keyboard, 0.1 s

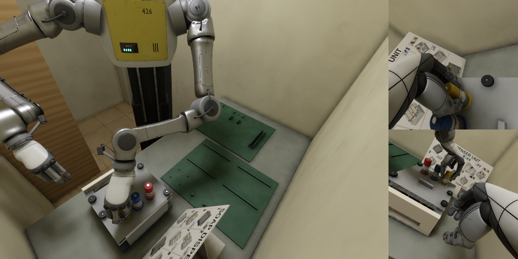R -426 566 355, 22 98 -1, 74 -17 -65, 33, tips 15 26 134, 25 76 135, 6 75 135, -11 43 71. L -197 593 250, 3 100 -7, 6 7 100, 21, tips 15 -31 134, 27 -67 136, 7 -70 137, -11 -46 60. Base. Camera 752, 4 67 74, 100 -6 0

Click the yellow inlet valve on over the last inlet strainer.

L> r12 z6 thumb -1 3 0 index 0 -3 0 middle 0 -3 0 ring 0 0 1
